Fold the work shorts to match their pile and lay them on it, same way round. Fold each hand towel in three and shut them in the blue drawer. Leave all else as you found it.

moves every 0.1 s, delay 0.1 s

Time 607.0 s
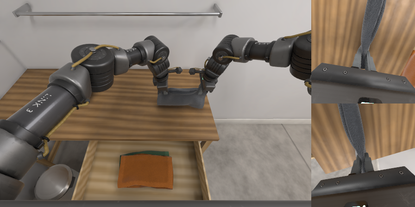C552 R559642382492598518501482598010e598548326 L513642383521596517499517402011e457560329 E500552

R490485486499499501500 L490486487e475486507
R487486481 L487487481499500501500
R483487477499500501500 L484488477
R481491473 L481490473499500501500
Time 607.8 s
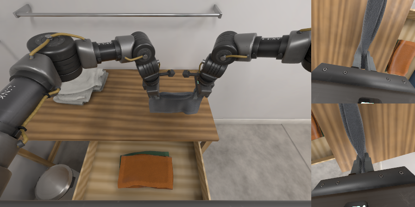C552 R546635365490598517501483599010e601543324 L500635365518597516499516401011e433555332 E500552

R480499475498500501500 L480499475498500501500
R479500476 L479500476e478495499
R478501476e489499504 L479501476e478488498
R478500476499499501500e488498504 L478500476499500501500e478489497
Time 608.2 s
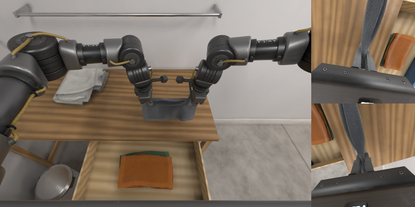C552 R537634355489598516501485599010e598543326 L492634355517597515499515401011e423552331 E500552

R478500475 L478500475e477494497
R478501475498500501500 L478501476499500501500
R478501476 L478501476499500501500
R478501476499500501500 L478501477
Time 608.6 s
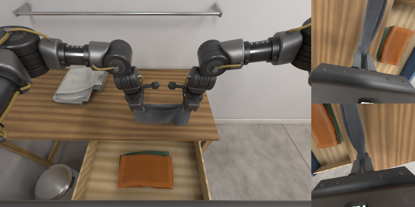C552 R528634345488598514501486599010e592542328 L483634345516598514499514401011e414550330 E500552

R479502476499499501500 L479502477499500501500e482495495
R480502476 L480502477498500501500e485488496
R481501477498500501500 L481501477e486489495
R483502478 L483502477
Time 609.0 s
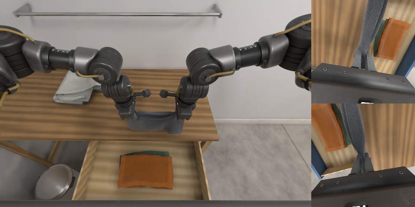C552 R520636336487598513501487599010e585544330 L475635336515598513499513401011e407549328 E500552

R485504478498500501500 L483504478499500501500
R485503479 L486504480499500501500
R486510477 L486510477
R487516477e479512504 L488517476
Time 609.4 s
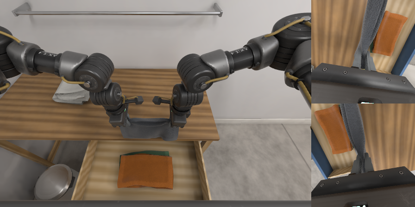C552 R514636327486598512501488599010e579545331 L469636327514598512499512401011e402549326 E500552

R489522478498500500500e480516504 L488522478499500500500
R491526482 L490526482498500500500
R494529486 L493528486
R497527493 L497527493
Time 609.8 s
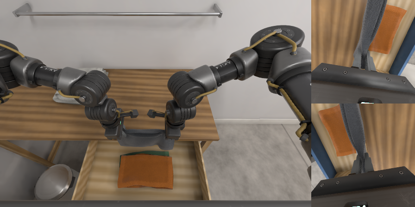C552 R511647320486598511501489599010e572554332 L465647320514598510499510401011e399558325 E500552

R499528497 L499528498
R500528500501500500500 L500529501501500500500
R500529502 L500529502
R500525502 L500525502501500500500
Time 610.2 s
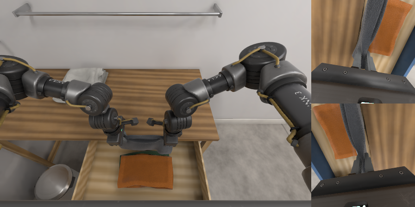C552 R510658319486598512501488599010e571564331 L464658320514598510499511401011e398568323 E500552

R501519502 L500518502501500500500
R501510501 L500510501
hold
L500500500
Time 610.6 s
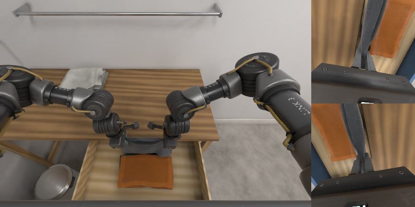C552 R510664320486598512501488599010e572568330 L464663320514598511499512401011e398572322 E500552

hold
hold
hold
hold
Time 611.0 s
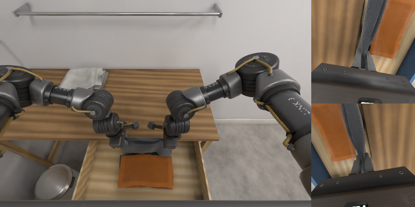C552 R510663320486598512501488599010e572568330 L464663320514598511499512401011e398572322 E500552

hold
hold
hold
hold
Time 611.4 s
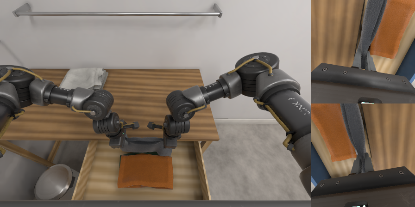C552 R510663320486598512501488599010e572568330 L464663320514598511499512401011e398572322 E500552

hold
hold
hold
hold
hold
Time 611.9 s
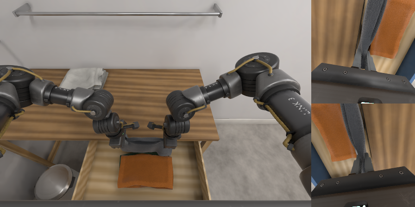C552 R510663320486598512501488599010e572568330 L464663320514598511499512401011e398572322 E500552

hold
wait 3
R499504499 L500504499
R498509498501500500500 L500509498501500500500
R498513495 L499514495
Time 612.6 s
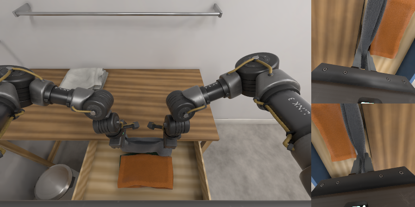C552 R510664320486598512501488599010e571570330 L464664320514598511499512401011e398574322 E500552

R499514491502499500500e495511498 L499515491502499500500
R500514486e494511498 L499514485502499500500
R500513481502500501500 L500512481503500500500
R500512479502500501500 L500512479
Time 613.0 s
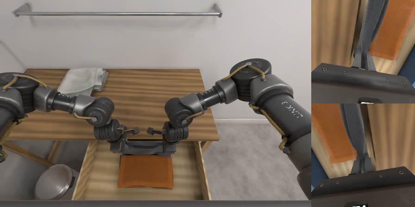C552 R510670316486598514500486599010e569575329 L464670316514598514500514401011e399580320 E500552

R500513480502500500500 L501513480502500500500
R500514482502500499500 L500515482502500500500
R500515483503500500500 L500515483503500500500
R499515484503500500500 L500516484503500500500
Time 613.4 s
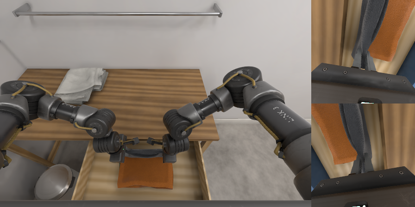C552 R510675308486598517500483599010e565581327 L464676308514598517499517401011e400587318 E500552

R500516484503500500500 L500515484503500500500
R500516484503500500500 L500516484503500500500
R500515484503500500500 L500515484503500500500
R500515484503500500500 L500515484503500500500
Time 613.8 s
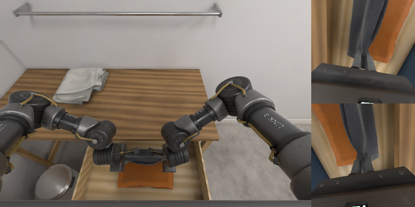C552 R510682302486597521501479598010e562589324 L464682302514597520500521402011e400594314 E500552

R500515484503500500500e490516492 L500515484503500500500
R500514483504500500500 L500515484503500500500
R500514483505500500500e492524487 L500514483504500500500
R500514483505500500500e497530483 L500513482505500500500
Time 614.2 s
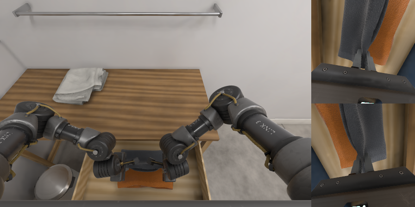C552 R509688295486596525501475597010e558597320 L464688295514596524499525403011e399602309 E500552

R500513484505500500500e497528483 L500512483505500499500
R500510486504500500500e493520487 L500511486504500500500
R500507490504499500500 L500508490503500500500
R500504495 L501503495
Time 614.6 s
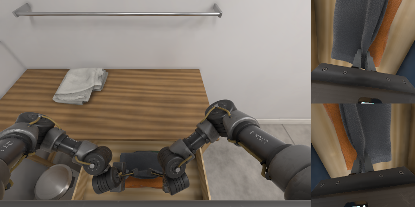C552 R509692289486594530501470595010e557605315 L464693289514594530499530405011e398607304 E500552

L500501498
hold
R500500500
hold
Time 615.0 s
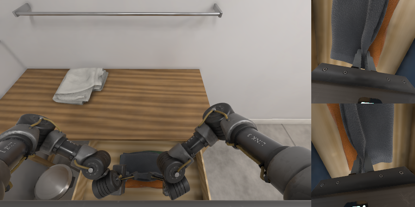C552 R509693288486594531500469595010e556606314 L464693288514594530499531405011e398607304 E500552

R500500500500500500540 L499500500500500500540
R500499499500501500540 L499499499500500500540
R501498498500501499540 L499497497501500500540
R501498497500501499533 L500497497
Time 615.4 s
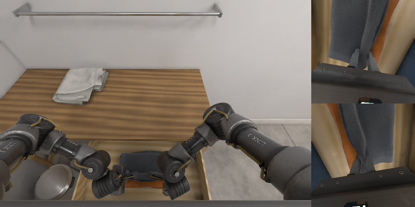C552 R510693288486594531501469595029e556606314 L464693288514594530499531405037e397607304 E500552

R500499498
hold
R500500500
R501496500499500500500 L501496499499500500500
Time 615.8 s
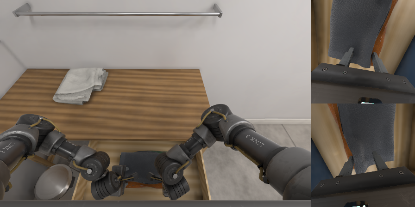C552 R510693287487594531501469595055e555607313 L464693288514594531499532405055e397607304 E500552

R502490500 L500490499
R502486501499500500500e495489508 L498485500498500500500
R501485501499500500500e492486509 L497485501e506505499
R501485501499500500500e490483509 L498485501e513502505
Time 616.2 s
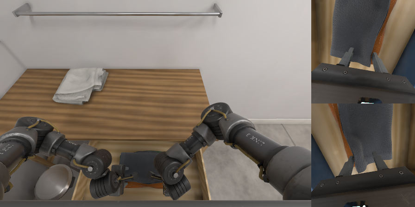C552 R510689288487595530501470595055e553603316 L463688288514595529499530405055e397609303 E500552

R502485501499500500500e489483509 L498486501499500500500e519497512
R502484501499500500500e486479510 L498485503e525489521
R503485501499500500500e484476511 L498486502499500501500e529483526
R502489501e487479508 L498489502e524484522
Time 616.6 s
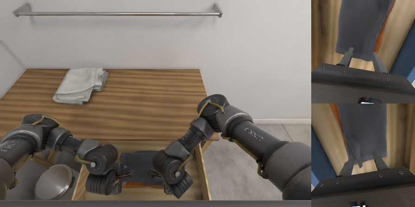C552 R511682288486595528501472596055e548595320 L463682288515595528499529404055e406606309 E500552

R501495500 Le512492511
hold
hold
hold
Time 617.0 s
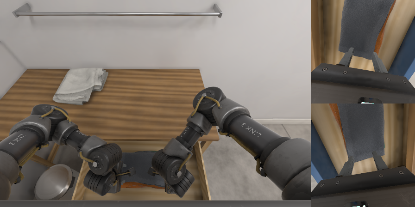C552 R511681288486595528501472596055e546593320 L462681288514595528499528404055e409604312 E500552

hold
R502494502499500500500e498488506 L503494501499500499495e505493507
R505486503498500500500e496476510 L505488501498500498486e511485514
R510478505497500500500e503470514 L507482501497500498500e516476520
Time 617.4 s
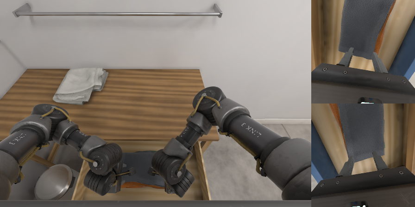C552 R512679288486595527501473596055e545589322 L463679288515595527499528404048e411601314 E500552

R514474507496499500500e514469513 L508479500496501497490e516471520
R517475508496499500500e524473514 L510481500496501497500e511474516
R520477509497500500500e530477512 L511486499496501497491e506480511
R522479509497500500500e535479510 L511490499497500498500e507486509
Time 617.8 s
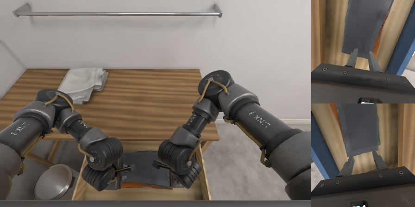C552 R517669291486597522500477597055e553577328 L466672288519596522500523403024e415591321 E500552

R523481510498500500500 L511492498498500498491e510489508
R526483510498500500500 L511493497498500498500e511492506
R528485511498500500500 L512494497498501498494e509495504
R531487512498500500500 L512496496498501498500e507498502
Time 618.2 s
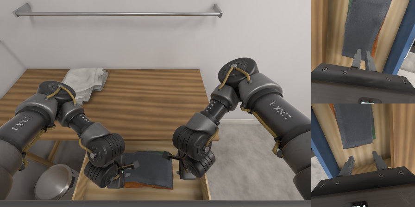C552 R527662295486597519500480598055e570570330 L471669288522596519500520402006e420588323 E500552

R531488511498500500500 L512497495498501498495
R527492509 L509498496
R520495507499500500500 L507499497499500499500
R511498504 L503500498
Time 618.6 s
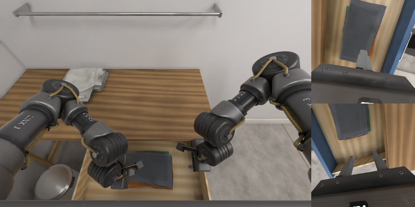C552 R538658299486598517500482598055e590566327 L475668286524596517499518402000e422587324 E500552

hold
hold
hold
hold
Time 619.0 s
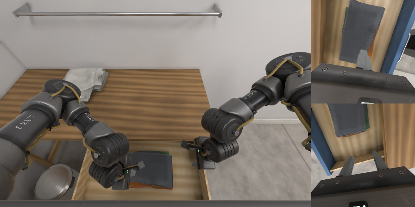C552 R540657300486598517500483599055e593566327 L475668286524596517500517401000e423588324 E500552

B496500500
B486500500
B470500499
L500498497500500500500 B456500499
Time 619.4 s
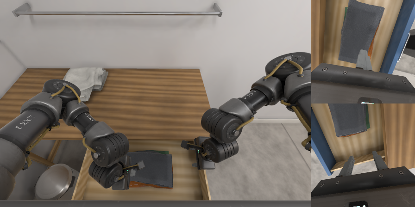C552 R540658299486598516500484599055e592566323 L475668285524596516500517401000e422588320 E500552

B445500499
L500498496 B440500499
B441500499
B446500499
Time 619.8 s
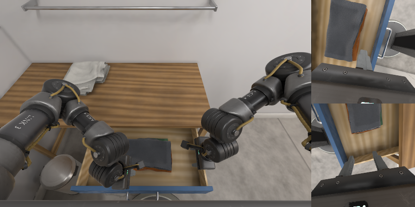C552 R540657300486598517500483598055e592566325 L475667286524596516500517401000e422588322 E500552

B456500500
B470500500
B486500500
hold
